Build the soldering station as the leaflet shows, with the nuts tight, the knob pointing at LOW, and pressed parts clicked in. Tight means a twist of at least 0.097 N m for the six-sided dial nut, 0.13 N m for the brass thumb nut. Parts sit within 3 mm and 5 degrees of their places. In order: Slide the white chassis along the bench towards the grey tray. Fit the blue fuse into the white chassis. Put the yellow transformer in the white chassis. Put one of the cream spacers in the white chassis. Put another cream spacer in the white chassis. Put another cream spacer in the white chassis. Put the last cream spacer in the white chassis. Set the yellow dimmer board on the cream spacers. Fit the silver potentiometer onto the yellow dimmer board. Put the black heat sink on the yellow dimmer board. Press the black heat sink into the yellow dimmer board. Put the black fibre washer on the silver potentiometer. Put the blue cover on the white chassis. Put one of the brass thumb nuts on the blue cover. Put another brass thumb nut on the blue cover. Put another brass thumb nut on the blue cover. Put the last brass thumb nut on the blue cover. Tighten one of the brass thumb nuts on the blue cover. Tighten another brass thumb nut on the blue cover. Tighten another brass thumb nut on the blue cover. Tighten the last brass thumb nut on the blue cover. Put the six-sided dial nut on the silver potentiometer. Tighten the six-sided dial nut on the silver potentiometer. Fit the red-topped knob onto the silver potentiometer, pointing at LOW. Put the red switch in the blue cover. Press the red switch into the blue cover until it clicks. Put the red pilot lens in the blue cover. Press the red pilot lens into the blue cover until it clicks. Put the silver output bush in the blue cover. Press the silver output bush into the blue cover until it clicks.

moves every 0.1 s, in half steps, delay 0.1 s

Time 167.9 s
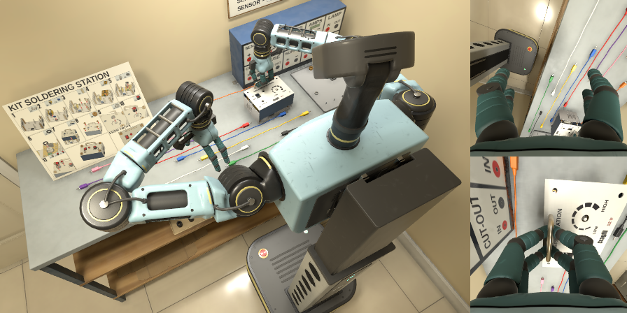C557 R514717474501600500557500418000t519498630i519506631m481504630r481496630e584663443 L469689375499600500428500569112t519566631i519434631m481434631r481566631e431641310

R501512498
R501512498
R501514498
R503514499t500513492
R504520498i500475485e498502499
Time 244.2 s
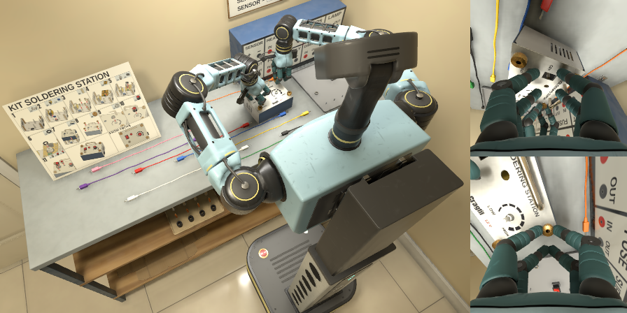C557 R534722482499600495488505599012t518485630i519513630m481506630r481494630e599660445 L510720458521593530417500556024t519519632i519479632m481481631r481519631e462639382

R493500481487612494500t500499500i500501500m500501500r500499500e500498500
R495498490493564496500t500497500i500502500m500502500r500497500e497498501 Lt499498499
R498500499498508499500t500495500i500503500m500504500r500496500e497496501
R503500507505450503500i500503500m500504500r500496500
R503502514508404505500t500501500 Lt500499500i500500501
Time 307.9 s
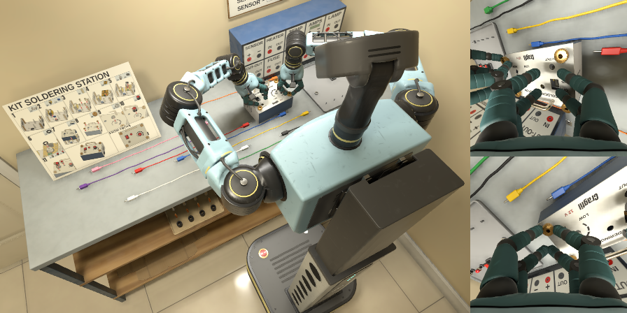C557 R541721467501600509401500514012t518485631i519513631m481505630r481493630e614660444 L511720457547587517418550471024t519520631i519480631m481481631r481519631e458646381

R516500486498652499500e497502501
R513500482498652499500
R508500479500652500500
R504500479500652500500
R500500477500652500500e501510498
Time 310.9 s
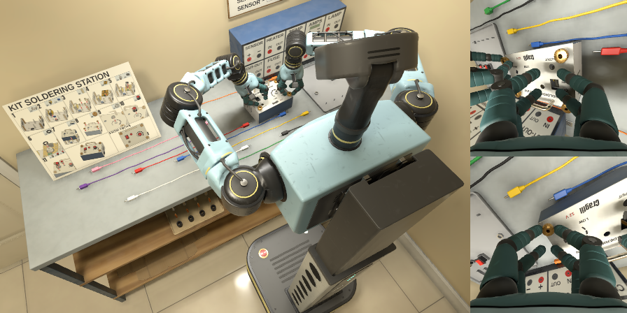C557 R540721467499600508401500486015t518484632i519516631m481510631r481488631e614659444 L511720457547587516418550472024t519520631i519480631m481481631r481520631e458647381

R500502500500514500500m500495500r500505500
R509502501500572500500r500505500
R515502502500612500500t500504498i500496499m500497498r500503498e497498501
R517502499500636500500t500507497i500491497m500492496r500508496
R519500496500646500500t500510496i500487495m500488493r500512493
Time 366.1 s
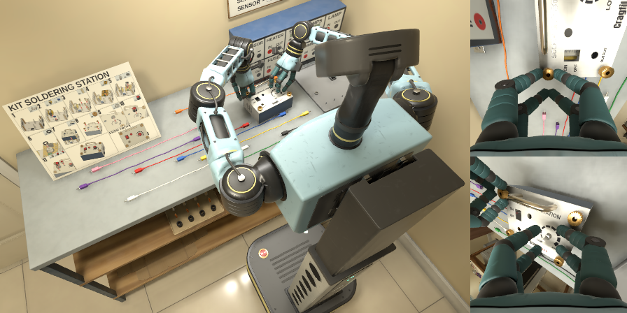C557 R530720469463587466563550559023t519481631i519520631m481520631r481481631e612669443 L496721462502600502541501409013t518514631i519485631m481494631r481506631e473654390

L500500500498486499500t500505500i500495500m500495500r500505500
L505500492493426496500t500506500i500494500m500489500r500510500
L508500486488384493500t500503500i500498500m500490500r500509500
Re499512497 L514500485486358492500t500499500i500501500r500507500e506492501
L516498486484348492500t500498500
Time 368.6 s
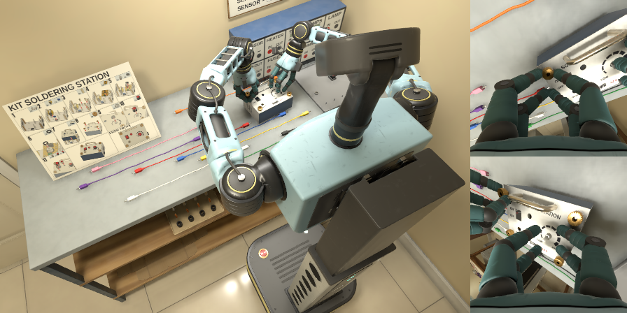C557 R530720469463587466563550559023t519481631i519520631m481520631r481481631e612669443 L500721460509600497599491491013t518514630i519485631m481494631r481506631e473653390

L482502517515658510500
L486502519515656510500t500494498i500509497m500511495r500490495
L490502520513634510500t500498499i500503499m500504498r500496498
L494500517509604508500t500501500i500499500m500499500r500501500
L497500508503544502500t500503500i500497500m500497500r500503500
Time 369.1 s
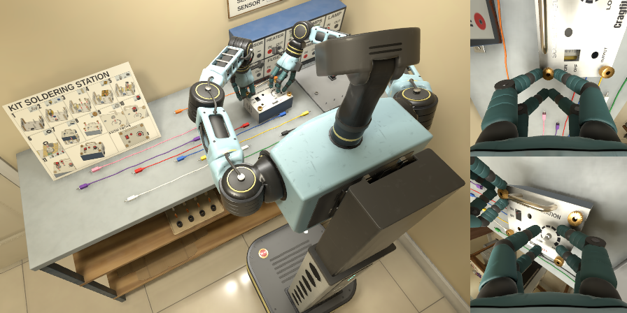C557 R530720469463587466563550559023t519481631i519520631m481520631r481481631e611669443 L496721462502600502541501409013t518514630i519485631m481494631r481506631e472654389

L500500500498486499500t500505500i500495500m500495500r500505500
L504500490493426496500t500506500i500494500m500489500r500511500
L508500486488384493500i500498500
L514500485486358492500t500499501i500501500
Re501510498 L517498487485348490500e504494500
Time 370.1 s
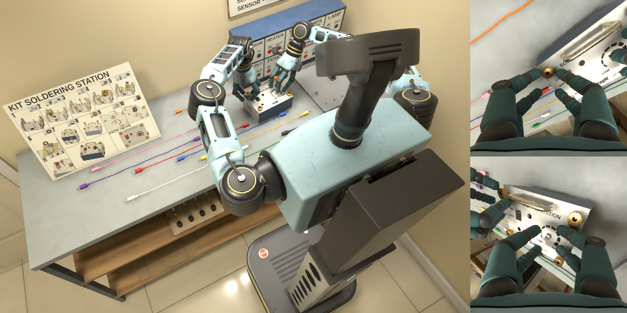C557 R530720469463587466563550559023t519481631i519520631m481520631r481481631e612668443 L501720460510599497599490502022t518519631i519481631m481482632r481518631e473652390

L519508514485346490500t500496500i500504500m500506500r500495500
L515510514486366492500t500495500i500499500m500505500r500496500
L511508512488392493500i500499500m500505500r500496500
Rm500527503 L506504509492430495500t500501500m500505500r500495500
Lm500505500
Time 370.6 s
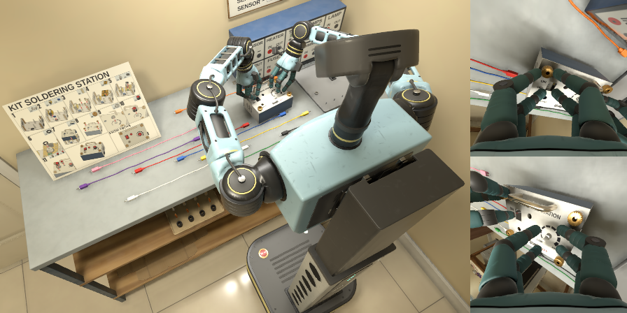C557 R530720469463587466563550559023t519481631i519520631m481520631r481481631e612668443 L504720462517598502553489584016t518513631i519482631m481490631r481512631e473652389

Lm500505500r500496500
Lr500495500
Lt500497499i500504499m500503498r500497499
Ri500520503 Lt500494498i500509497m500507496r500493496
Lt500491496i500513495m500512493r500489493
Lt500491497m500512494r500489494
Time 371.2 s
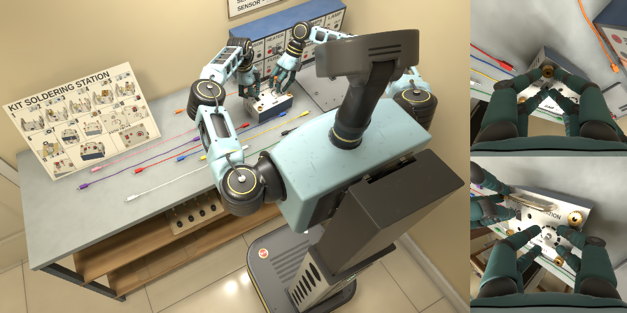C557 R530720469463587466563550559023t519481631i519520631m481520631r481481631e612668443 L505720462518598502539491592014t518514631i519485630m481495631r481507631e473652389

L499502502502504501500
L497502498502524504500
L494502494506552506500
L491504492509590508500
L486504489512622507500
L480504490514642508500
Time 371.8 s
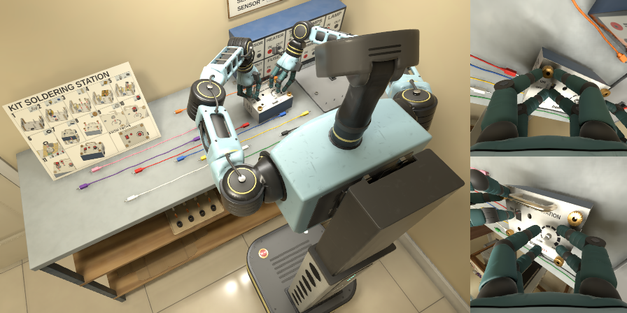C557 R530720469463586466563550559023t519481631i519520631m481520631r481481631e612668443 L504720461516599501559489580013t518513631i519485630m481495630r481507630e473652389

L478504493514652508500
L476504497515656510500
L476504501515658510500
L476504509515658510500
Re498510499 L477504514515658510500e503498502
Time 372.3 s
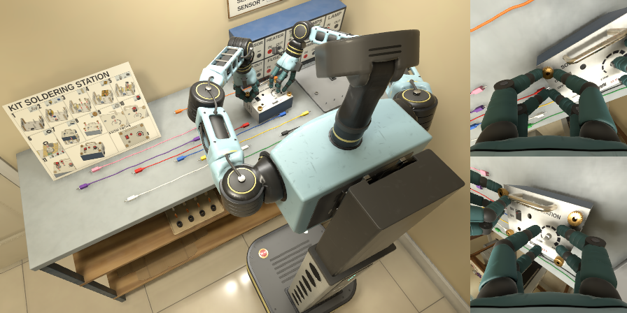C557 R530720469463587466563550559023t519481631i519520631m481520631r481481631e612668443 L500721459509600498599491491013t518513631i519485630m481495630r481507630e472654389

L481504519515658510500
L485502521515654510500t500494498i500508497m500509496r500492496
L489502521514634508500t500498499i500503499m500503499r500497499
L494502517510604506500t500501500i500499500m500499500r500501500
L499502509505546503500t500503500i500496500m500497500r500503500
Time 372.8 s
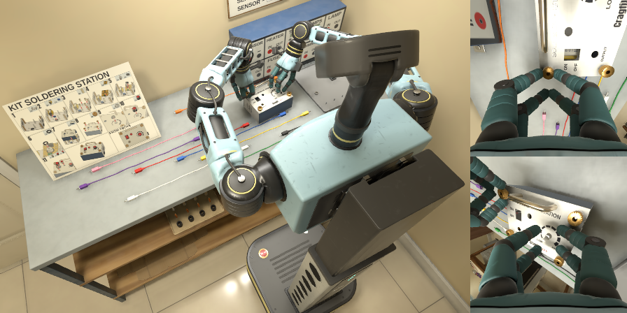C557 R530720469463587466563550559023t519481631i519520631m481520631r481481631e612668443 L496721462502600503541501409013t518514631i519485630m481495630r481507630e472654389

L502500501498486499500t500504500i500494500m500495500r500505500
L505500492493426496500t500505500i500494500m500489500r500509500
L508500486488384493500i500498500m500490500
L514500485486358492500t501500500i500502500m500492500r500506500
L517498487485348490500
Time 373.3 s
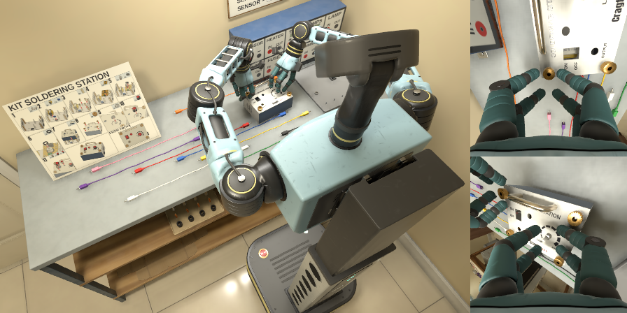C557 R530720469463587466563550559023t519481631i519520631m481520631r481481631e612668443 L496721462503600502550500413025t518520631i519479630m481485631r481515630e472654389

L520494491485344490500i500502501r500502501
L522488495483342489500e503488499
L522488499483342489500
L523492505483342489500t500495500i500505500m500504500r500495500
L521502508482342491500
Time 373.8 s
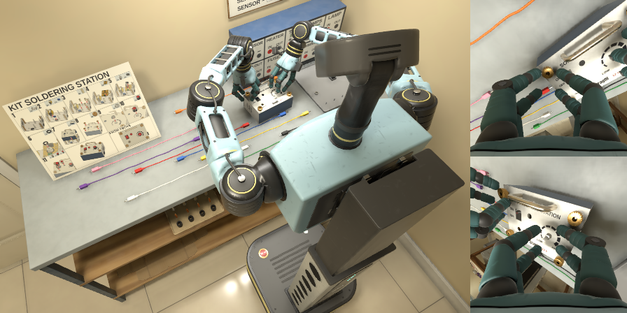C557 R530720469463587466563550559023t519481631i519520631m481520631r481481631e612668443 L501719460510599498599490502022t519519631i519481631m481482631r481519631e472652389

L519510512484346492500t500495500i500505500r500494500
L515510514486366492500t500495500i500500499m500504500r500495500
L510508514490392494500t499500500i500499500m500504501r500495500
L505506510493430496500r500495500
L501506506497466498500t500501500m500505500r500495500
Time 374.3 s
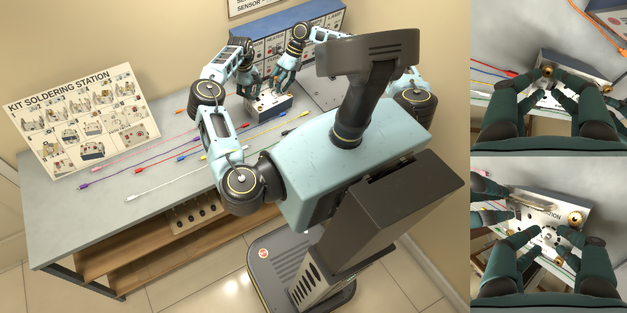C557 R530720469463587466563550559023t519481631i519520631m481520631r481481631e612668443 L504720462517599502553490584015t519514631i519483631m481487631r481511631e473652390

L498504499500508500500m500506500r500495500
L496504495503546502500m500506500r500496500
L491504492508588505500t500498499i500502499m500501499r500499499
L486504489512622507500t500495498i500507498m500505497r500494497
L481504488514644508500t500492497i500512496m500510495r500490495
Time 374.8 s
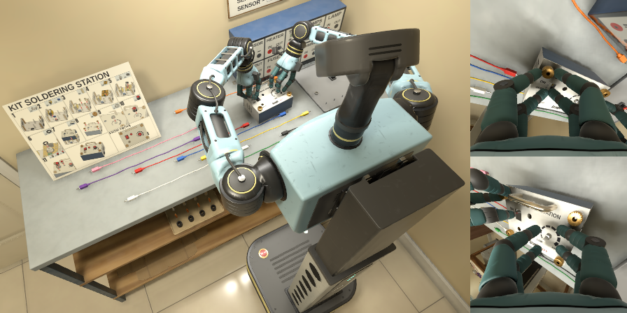C557 R530720469463587466563550559023t519481631i519520631m481520631r481481631e612668443 L504720461516599501559490580016t519515631i519483631m481492632r481506632e473653390

L479504492514654508500t500491497i500514495m500512494r500487494
L479504496515656510500r500488494
L476504501515658510500
L477504507515658510500
Re498510499 L479504511515658510500e503496502
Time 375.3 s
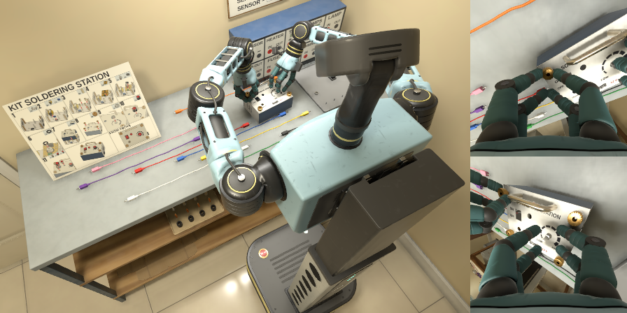C557 R530720469463587466563550559023t519481631i519520631m481520631r481481631e612668443 L500721460509600498599491491012t519513631i519485631m481493630r481505630e472654389

L481504516515658510500
L484502518515654510500t500494498i500509497m500509496r500491496
L488502519514634508500t500498499i500503499m500503499r500497499
L492502516509604508500t500501500i500499500m500499500r500501500
Ri500519503 L496500510502544504500t500503500i500497500m500497500r500503500
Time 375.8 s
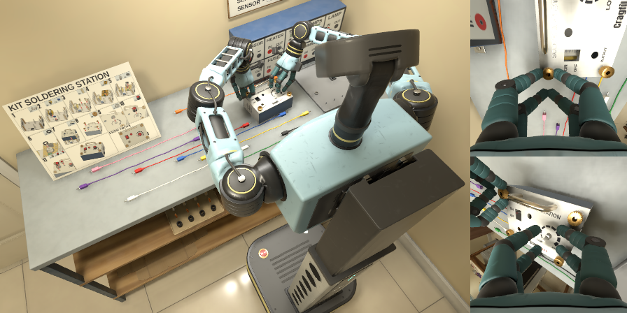C557 R530720469463587466563550559023t519481631i519520631m481520631r481481631e612668443 L496721462503600503541502409013t519514631i519485631m481493631r481505631e472653389

Rm500527502 L500500500498486499500t500505500i500495500m500495500r500505500
L505500492493426496500t500506500i500494500m500491500r500512500
L508500486488384493500t500504500i500498500m500491500
L514500485486358492500t499500500i500501500
L517498487485348490500t500498500
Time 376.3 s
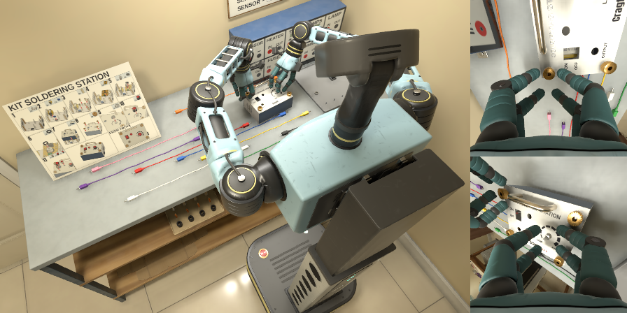C557 R530720469463587466564550559022t519481631i519520631m481520631r481481631e612668443 L496721462503600502550500413025t519520631i519479631m481485631r481515631e472653389

L520494491485344490500
Rm500527503 L520488494485342490500
L522488499482342491500
L524494503483342489500t500495500i500505500m500504500r500495500e503490499
Ri500520503 L522502509483342489500
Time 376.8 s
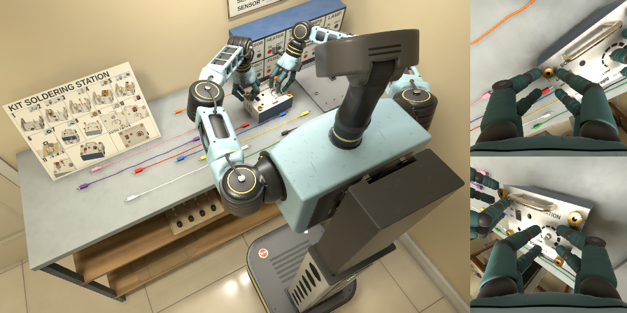C557 R530720469463587466564550559022t519481631i519519631m481519631r481481631e612668443 L500719460510599498600490502021t519519631i519481631m481481631r481518631e472653389

L518510513485346490500t500495500i500505500m500504500
L515510514486366492500t500495500i500500499m500504500r500495500
L510508514490392494500t499500500i500500499m500504500r500495500
L506506509493430496500m500504500r500495500
Li500501500m500504500r500495500
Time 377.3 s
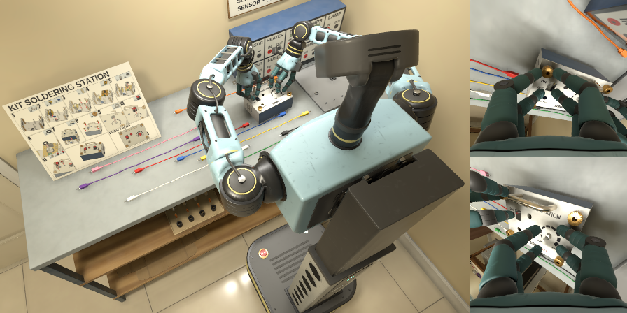C557 R530720469463587466563550559022t519481631i519520631m481520631r481481631e612668443 L504720462517599502553489584015t519514631i519482631m481487631r481512631e473652389

L501502503t501500500m500504500r500495500
Li500499500m500504500r500495500
Lm500504500
Lm500504500
Lt500496499i500505499m500503499r500496498
Lt500493497i500510497m500508496r500491495
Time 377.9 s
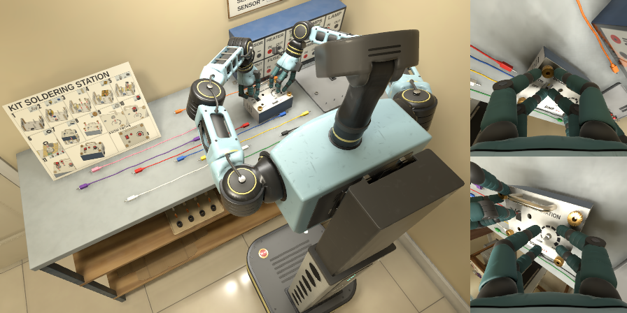C557 R530720469463587466563550559022t519481631i519519631m481519631r481481631e612668443 L505720462517598503539490592015t519514631i519483631m481492631r481505631e473652389

Lt500490496i500514495m500512493r500486493
L499502502498504499500
L497502498500524500500m500512494
L494504494503552502500
L489504491508590505500
L486504489512620507500
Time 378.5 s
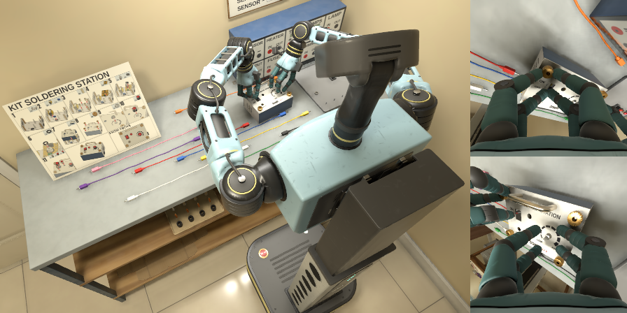C557 R530720469463587466563550559022t519481631i519519631m481520631r481481631e612668443 L504720462517599501554490584013t519513631i519485630m481493630r481504631e473652390

L481506488514642508500
L479506492513652510500
L476506497514656511500
L476506501515658510500
L476506509515658510500
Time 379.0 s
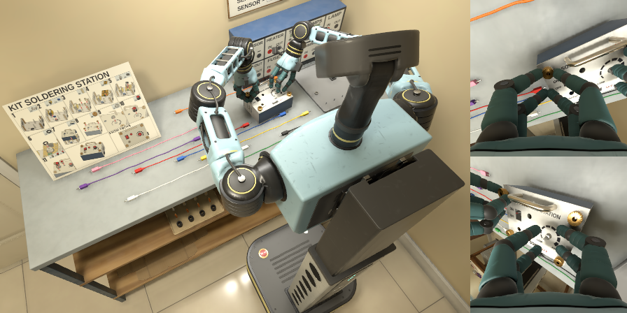C557 R530720469463587466563550559022t519481631i519520631m481520631r481481631e612668443 L501721459509600497600491502013t519513631i519485630m481493630r481504631e473654390

L478504512515658510500
L479504518515658510500e501498503
Ri500520504e500516496 L485504521515654510500t500494498i500509497m500509496r500491496e499496502
L489502521513634510500t500498499i500503499m500503499r500497499
L494502517509604508500t500501500i500499500m500499500r500501500
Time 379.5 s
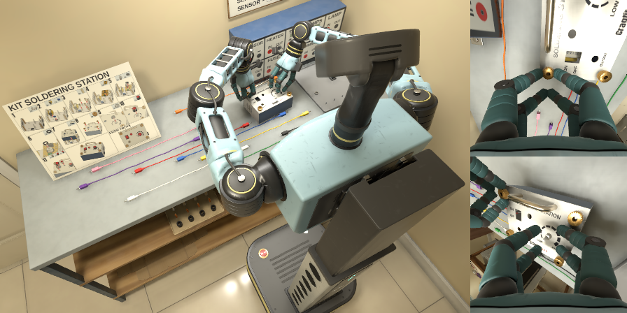C557 R530720469463587466563550559023t519481631i519520631m481520631r481481631e612668443 L496721462502600502549501413013t519513631i519485630m481493630r481504631e472654389

L498502511502546504500t500503500i500497500m500497500r500503500
Ri500520503m500527503 L502500501498486499500t500505500i500495500m500495500r500505500
L505500492493426496500t500506500i500493500m500491500r500512500
L508500486490384494500t500503500i500497500r500511500
L512500484486358492500t499500500i500501500m500494500
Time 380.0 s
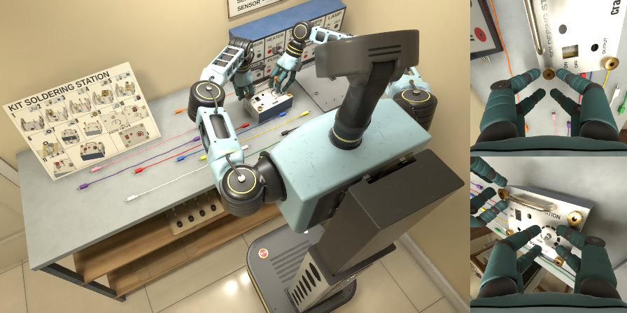C557 R530720469463587466564550559022t519481631i519519631m481519631r481481631e612669443 L496721462501600503542502409025t519520631i519479631m481486631r481513631e473653389

L517498487485348490500t500498500r500504500
L520494491485344490500
L522488495485342490500
L522488499485342490500
L521492504483342489500t500496500i500504500m500505500r500495500
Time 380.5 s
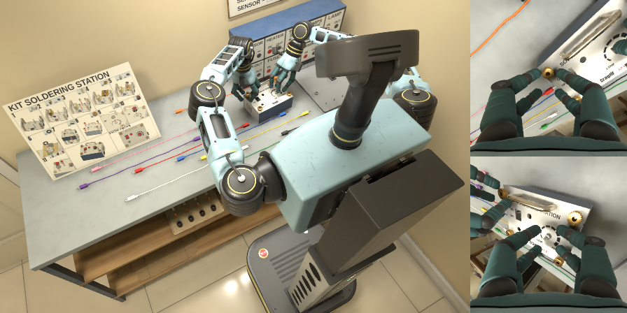C557 R530720469463587466564550559022t519481631i519519631m481519631r481481631e612669443 L500720460508600497599491491022t519518631i519481631m481482631r481518631e473653390

L520502510483342489500e504496500
L518510513485346490500t500496500r500495500e503498502
L515510514486366492500t500496500i500504500m500505500r500495500e503494502
L511508512488392493500t500498500i500499500m500505500r500495500e502498501
L506504509492430495500t500501500i500499500r500495500
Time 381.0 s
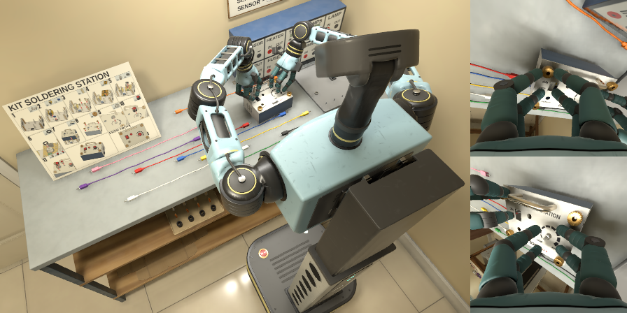C557 R530720469463587466564550559022t519481631i519519631m481519631r481481631e612669443 L504720461517599500559490580015t519515631i519484631m481488631r481512631e473652390

Rm500528503 L501504506497466498500m500505500r500495500
Ri500521503 L498504499500510500500m500505500r500495500
L496504495505546503500m500505500r500496500
L491504492508588505500t500498499i500503499m500502499r500497499
L487504490512622507500t500494498i500508497m500506496r500493496
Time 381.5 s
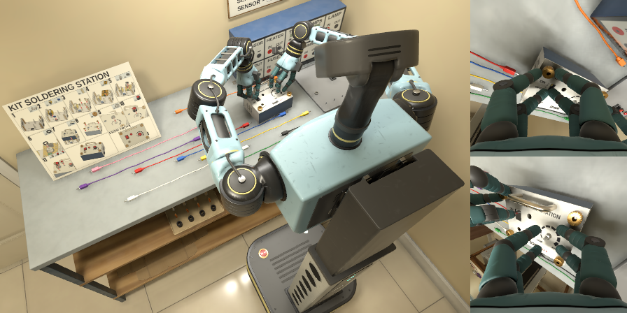C557 R530720469463587466564550559022t519481631i519519631m481519631r481481631e612669443 L504721462517599501553490584017t519516631i519483631m481493631r481507632e473652390

L483504489514642508500t500491497i500512496m500511494r500488494
L479504492514652508500i500512496r500488494
L476504497515656510500t500492497i500512496m500511495
L476504501515658510500
L477504507515658510500
